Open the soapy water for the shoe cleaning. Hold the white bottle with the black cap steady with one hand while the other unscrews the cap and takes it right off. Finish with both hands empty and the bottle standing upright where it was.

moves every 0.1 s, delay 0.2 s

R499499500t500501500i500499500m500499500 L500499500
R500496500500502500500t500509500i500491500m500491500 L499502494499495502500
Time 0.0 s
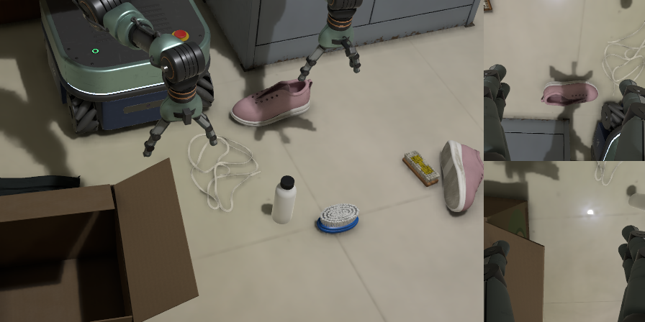C547 R488817564500600500593500536126t500425646i512574647m488574647e442773627 L579827645500600500407500464126t500575645i512426647m488426647e557796716

R502492499500505499500t500512500i500488500m500488500 L497506484499488506500
R504487498500507499500t500511500i500489500m500489500 L495512472498480511500
R505484497500509499500t500508499i500490499m500490499 L493517461497474515500
R507481496500509499500t500506500i500490500m500490500 L491522455497469518500
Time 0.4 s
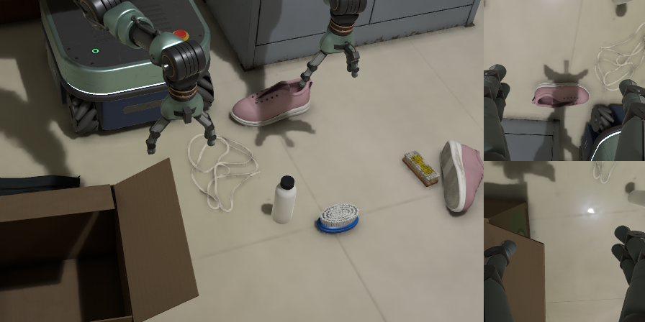C547 R489815563501600500595499531112t500435646i512563647m488563647e443772627 L578830640494600499412494453126t500575645i512426647m488426647e556797712

R508478495499509498500t500506500i500496500m500496500 L490526452497465521500
R508475495498509498500t500506500i500496500m500496500 L490526456496464521500
R509473495497508497500t500505501i500492500m500492500 L491525462495465521500
R509472494496508497500t500499500i500498500m500498500 L493522471495465521500
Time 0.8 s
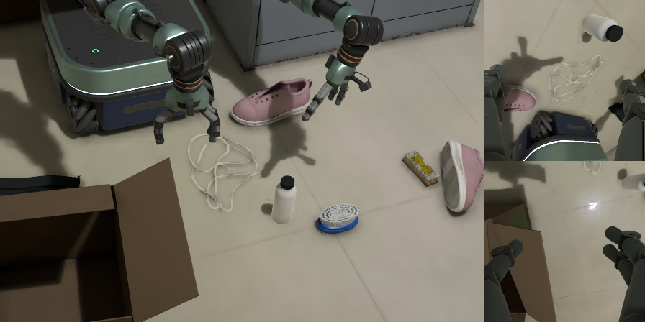C547 R492807561502600499598498518095t500443646i512555647m488555647e444766624 L574840620469594486448471420126t500575645i512426647m488426647e552796697

R509473494496508497500t500500499i500498500m500498500 L494518478496465523500
R508475495497507497500t500515499i500490500m500490500 L496513487498466525500
R507477496497507498500t500502500i500502500m500502500 L498508493500467528500
R506479496497507498500 L499505497502468530500
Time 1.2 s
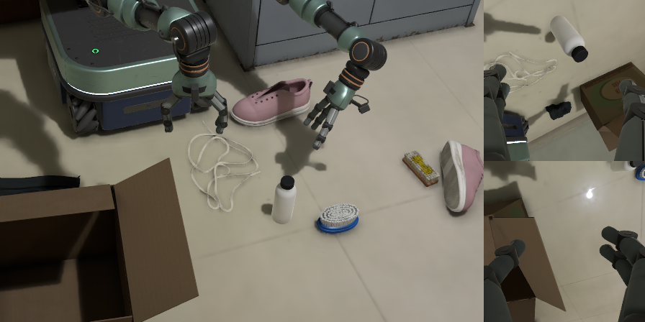C547 R497796558506600493600495507088t500445646i512550647m488550647e445759623 L570849608453579462505459409126t500575645i512426647m488426647e551795694

R506481497497507497500 L500503499503472529500
R505482497498507497500 L500502499503476527500
R505485497498508498500 L499502499503481524500
R504487497498508498500 L499501500502485520500
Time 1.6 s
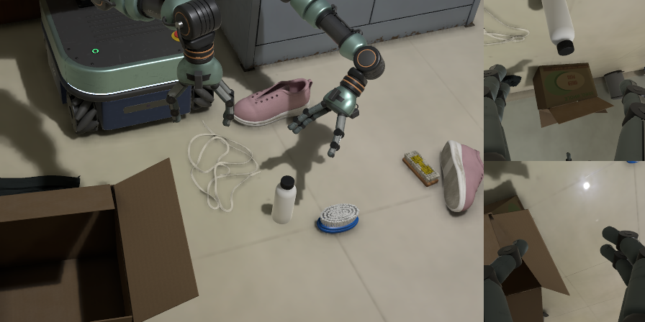C547 R500788557508599489600491497088t500447646i512552647m488552647e447754622 L570851606445559441558477422126t500575645i512426647m488426647e552796698

R503489499499507498500 L499500500501489516500
R501491499500505498500 L499500500501493510500
R500495500500502499500 L499499500
hold
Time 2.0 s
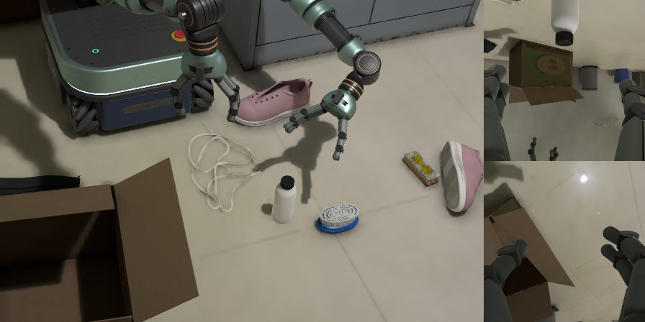C547 R502782555509599486598489486088t500447646i512552647m488552647e447750622 L570852606443545431577499436126t500575645i512426647m488426647e552797700

hold
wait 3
L499497501
R499498501
hold
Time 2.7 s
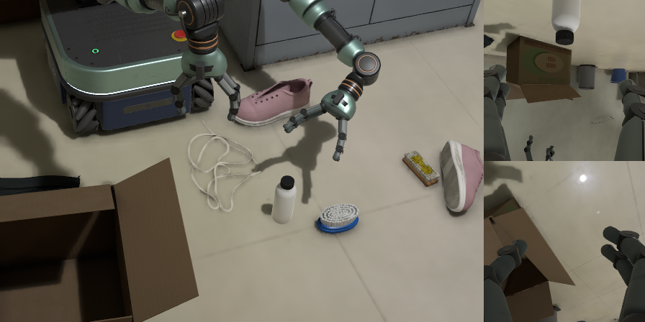C547 R502782555510599486598488485088t500447646i512552647m488552647e447749621 L570852605443544430578500437126t500575645i512426647m488426647e552797700

L499498500
hold
R499500501 L499499500
R499504501e500505500 L499503500e500504498
R499511501e500511500 L499510500e500511498
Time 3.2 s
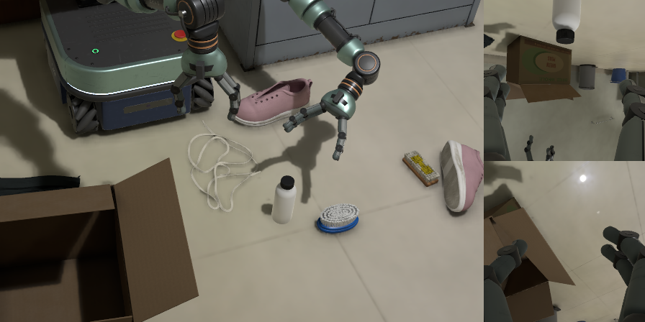C547 R502782555510599486598488485088t500447646i512552647m488552647e447749621 L570851606443544430577500437126t500575645i512426647m488426647e552797701

R499518500e500517500 L500518500e500517498
R499523500e500522500 L500523500e500520496
R498525501e500524500 L500525500e500520495
R499522501e500522500 L499522500e500520497
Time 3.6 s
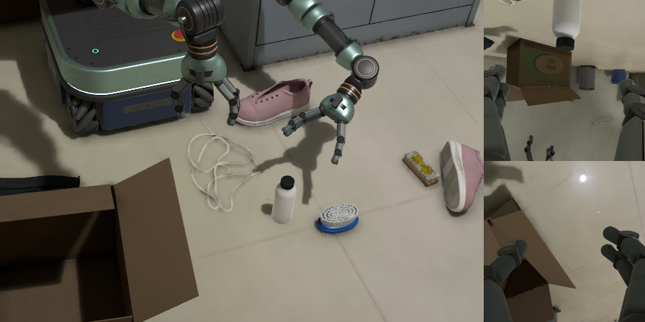C547 R502787555510599486598488485088t500447646i512552647m488552647e447754622 L569856606443544430578500437126t500575645i512426647m488426647e551802700

R499520501e500520500 L499520501e500521499
R499518500e500518499 L500517501e500521500
R499518500e500519499 L500518500e500520499
R499520500e500520500 L500520500e500521499
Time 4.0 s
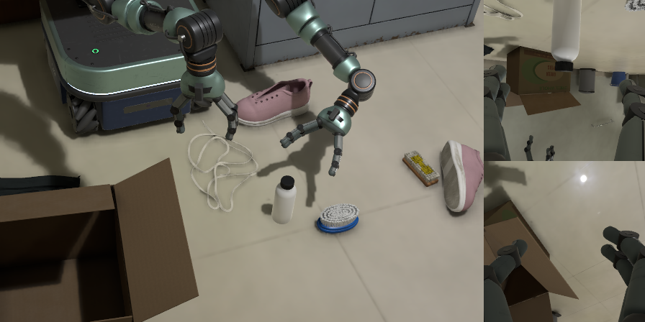C547 R502797555510599486598488485088t500447646i512552647m488552647e447764622 L569867606443544431577500437126t500575645i512426647m488426647e551811699

R499520501e500520500 L500520500e500521498
R499520501e500520500 L500519500e500521499
R499516501e500517499 L499515500e500522502
R499509500e500511499 L499508500e500518504
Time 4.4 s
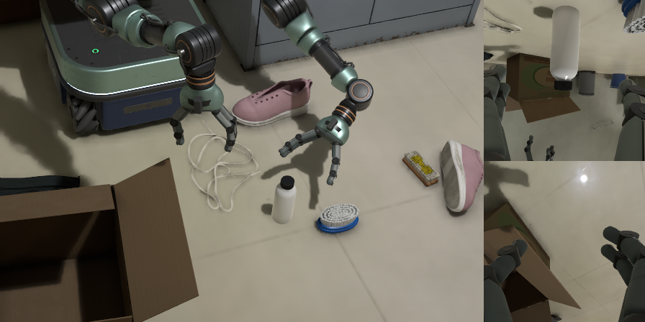C547 R501806555510599486598488485088t500447646i512552647m488552647e447773622 L570876606443544430577500437126t500575645i512426647m488426647e551820699

L500502501
hold
R500499501
hold
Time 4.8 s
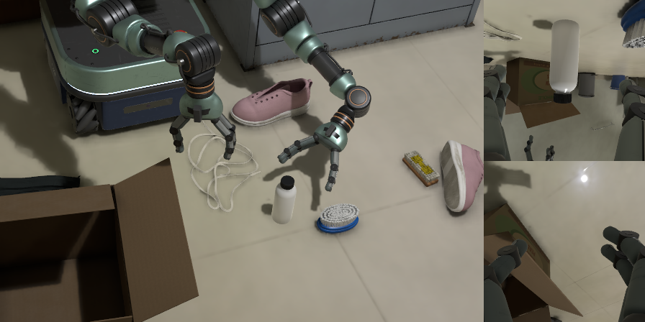C547 R501811555510599486598488485088t500447646i512552647m488552647e447778621 L569880606443544430577500437126t500575645i512426647m488426647e552827701

hold
L493503492t500492500i500508500m500508500
L487507483t500488500i500512500m500512500
L482510478t500489500i500511500m500511500
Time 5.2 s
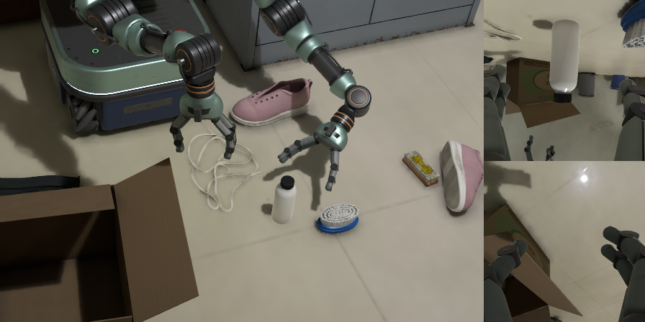C547 R502811555510599486598488485088t500447646i512552647m488552647e447778621 L569880606443544430577500437126t500575645i512426647m488426647e552826701

L480511475499499500500t500491500i500511500m500511500
L481511477t500493500i500511500m500511500
L484508480500500500500t500494500i500511500m500511500
L488504485t500494500i500511500m500511500
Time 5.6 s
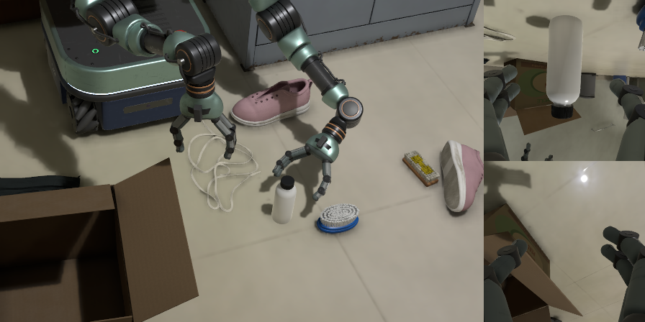C547 R502811555510599486598488485088t500447646i512552647m488552647e447778621 L563884597443543430578500437106t500562646i512439647m488439647e548826692

L491502490t500494500i500511500m500511500
L496501496t500493500i500511500m500511500
L498499498t500492500i500511500m500511500
Lt500491500i500512500m500512500
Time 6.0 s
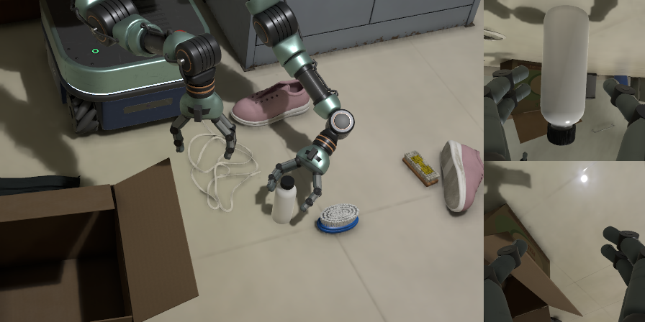C547 R502811555510599486598488485088t500447646i512552647m488552647e447778621 L557887590443543430578500437085t500555646i512453647m488453647e545823684

Lt500491500i500512500m500512500
Lt500491500i500512500m500512500
Lt500491500i500512500m500500499
Lt500489499i500500499
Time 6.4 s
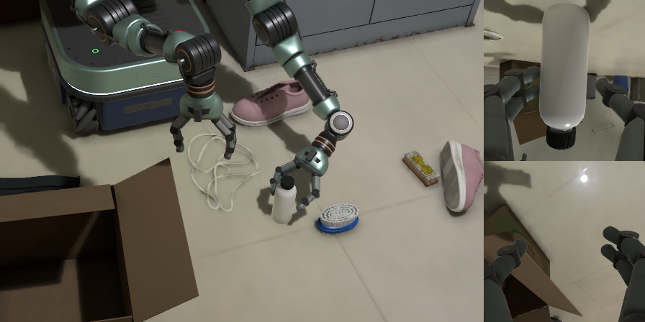C547 R502811555510599486598488485088t500447646i512552647m488552647e447778621 L557888590443543430578500437061t500545646i512466647m488466647e545822683

Lm500495500
Lt500488497i500513496m500513498
Lt500478493i500527492m500525494
Lt500468488i500536487m500533489
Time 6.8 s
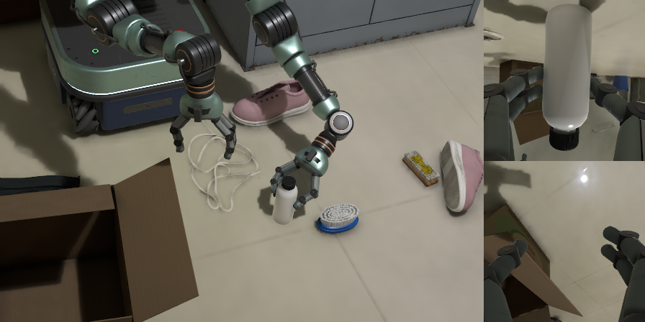C547 R502811555510599486598488485088t500447646i512552647m488552647e447778621 L557888590443543430578500437050t500535646i512469647m488467646e545822683

L501498501t500466487i500532488m500528490
Lt500464486i500531488m500527490
Lm500527491
Li500531488
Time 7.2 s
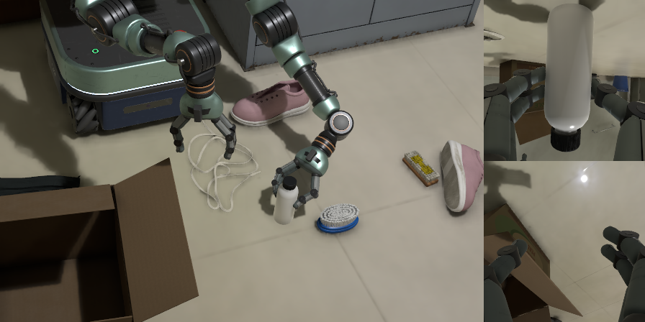C547 R502811555510599486598488485088t500447646i512552647m488552647e447778621 L557888590443543430578500437044t500535645i512474646m488474646e545822683

hold
R499499501500506499500 L499497500
R499499501501517498500 L499495500
R499499500503528496500 L499489499
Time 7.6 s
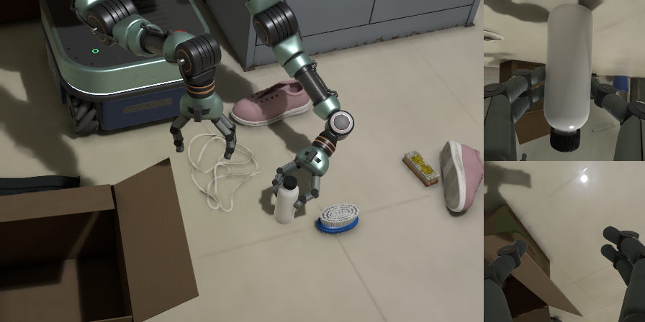C547 R502811555510599486598488485088t500447646i512552647m488552647e447778621 L557888590443543430578500437043t500534645i512474646m488474646e545822683

R499498500504537494500 L498481497500501500500
R499499500504544493500 L490475489500505499500
R499499501505549493500 L477474479499511499500
R499499501505552492500 L467473472497515499500
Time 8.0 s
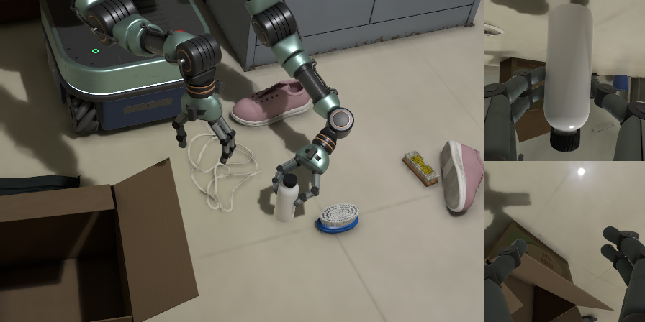C547 R501811555510599486585485449088t500447646i512552647m488552647e447778621 L557884589443544430577500437043t500534645i512474646m488474646e545824686

R499499501505554492500 L462474471497515498500
R500500501505556492500 L460472471496513497500
R499498500505555492500 L461471473496512496500
R499498500505554492500 L463469476496510496500
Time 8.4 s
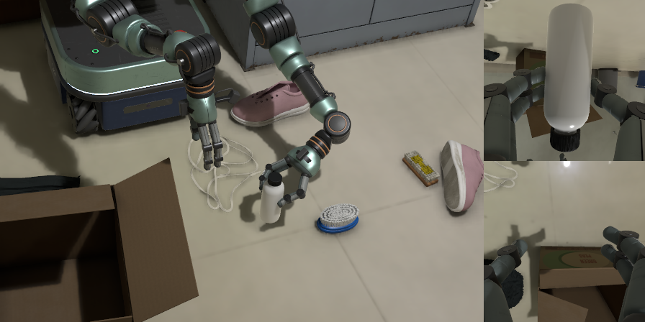C547 R501811555510599486525484405088t500447646i512552647m488552647e447779621 L544874579432543441564497423043t500534645i512474646m488474646e542817674

R499499500505554492500 L464466476496509496500
R499499501505555492500 L464466476497508497500
R499499501505555492500 L466464476497506497500
R500499501505549492500 L469467479497505497500
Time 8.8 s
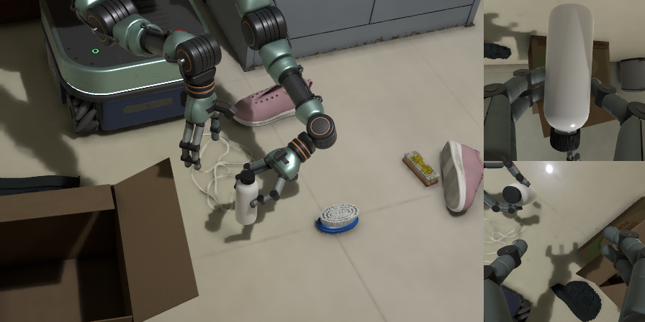C547 R501811555509599486447493416089t500447646i512552647m488552647e447778621 L528862568425544450551489415043t500534645i512474646m488474646e536812665

R500499501504540494500 L471469480497504498500
R499499501502526496500 L476472482
R499499501501512498500 L480476484499501499500
L484481487
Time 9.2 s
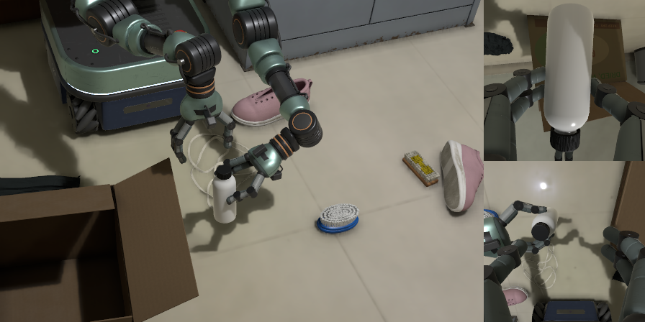C547 R501811555510599486405505471089t500447646i512552647m488552647e447778621 L514848559423545454543484411043t500534645i512474646m488474646e530806658

R499498500 L488485490
L492490494
L497495498
L499497500
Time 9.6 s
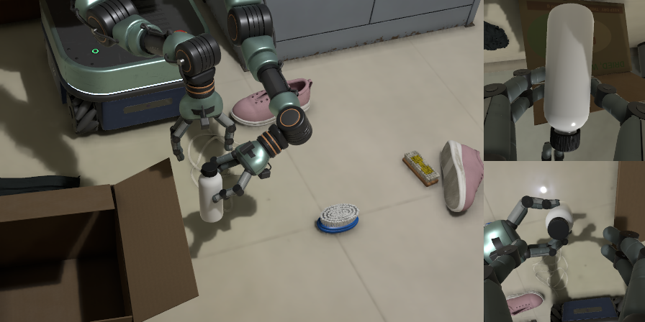C547 R501811555510599486402507481089t500447646i512552647m488552647e447779621 L507840552423545455542483411043t500534645i512474646m488474646e526801653

hold
hold
hold
Lt500465487m500528489
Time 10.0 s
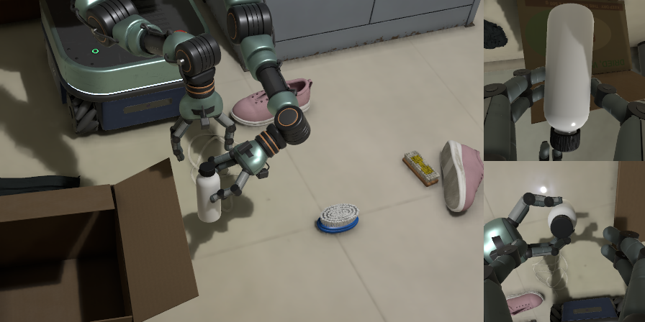C547 R501811555510599486402507481089t500447646i512552647m488552647e447778621 L506839552423545455542483411043t500534645i512474646m488474646e526799653

hold
hold
R501507499t500508500i500492500m500492500 L499498502
R503516497t500512500i500489500m500489500
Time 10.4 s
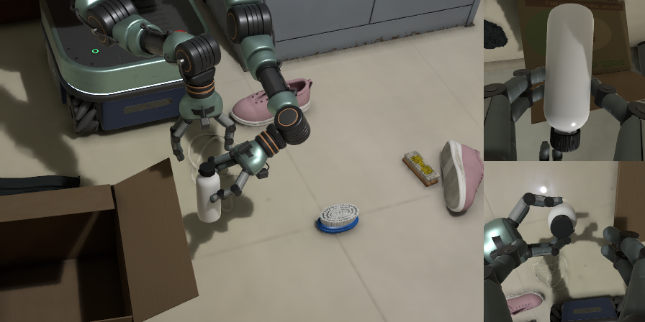C547 R501811555510599486402507481089t500447646i512552647m488552647e447778621 L506839552423545455542483411043t500534645i512474646m488474646e526800653

R503521495499500501500i500489500m500489500 L498499502501500500500
R503520495i500489500m500489500
R503516497t500504500i500488500m500488500
R502512498t500504500i500488500m500488500
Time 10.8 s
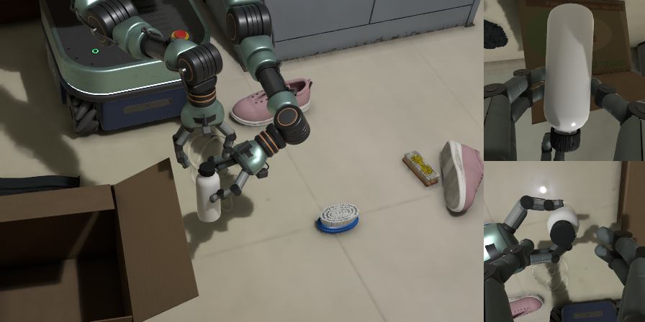C547 R503817554509599485402506481070t500457646i512543647m488543647e447778621 L506840552423545455543483411043t500534645i512474646m488474646e526801653

R500506499t500509500i500488500m500488500
Rt500512500i500487500m500487500
Rt500512500i500487500m500487500
Rt500513499i500488499m500488499
